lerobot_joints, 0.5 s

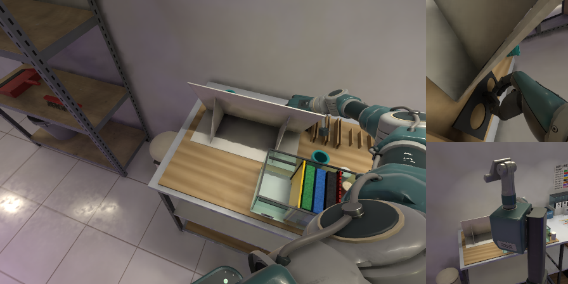R joints 35 68 -64 42 156 -37 -130, 504 -628 43, 36 -34 -87, 70 72 1, 25, tips 15 26 124, 24 67 125, 6 67 126, -10 40 66, -21 39 60. Torso joints 779. Base. Head -28 54. Camera 117 -41 710, 51 -27 -82, -47 -88 0
{"j1.pos": 34.8, "j2.pos": 68.0, "j3.pos": -64.2, "j4.pos": 41.8, "j5.pos": 156.1, "j6.pos": -37.5, "j7.pos": -130.4, "grip.pos": 27, "thumb_x.pos": 15.3, "thumb_y.pos": 26.4, "thumb_z.pos": 124.1, "index_x.pos": 23.8, "index_y.pos": 66.8, "index_z.pos": 125.3, "middle_x.pos": 6.3, "middle_y.pos": 67.1, "middle_z.pos": 125.7, "ring_x.pos": -9.6, "ring_y.pos": 40.1, "ring_z.pos": 66.5, "little_x.pos": -21.2, "little_y.pos": 39.1, "little_z.pos": 59.8, "t1.pos": 779.1, "forward.pos": 0.0, "left.pos": 0.0, "turn_left.pos": 0.0, "pan.pos": -28.1, "tilt.pos": 54.4}

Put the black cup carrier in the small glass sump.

{"j1.pos": 34.5, "j2.pos": 67.0, "j3.pos": -63.6, "j4.pos": 40.3, "j5.pos": 156.2, "j6.pos": -37.9, "j7.pos": -131.2, "grip.pos": 23, "thumb_x.pos": 15.3, "thumb_y.pos": 28.4, "thumb_z.pos": 124.1, "index_x.pos": 23.8, "index_y.pos": 64.8, "index_z.pos": 125.3, "middle_x.pos": 6.3, "middle_y.pos": 63.1, "middle_z.pos": 124.7, "ring_x.pos": -9.7, "ring_y.pos": 40.1, "ring_z.pos": 66.6, "little_x.pos": -21.1, "little_y.pos": 39.1, "little_z.pos": 59.8, "t1.pos": 779.1, "forward.pos": 0.1, "left.pos": 0.1, "turn_left.pos": 0.0, "pan.pos": -28.1, "tilt.pos": 54.4}
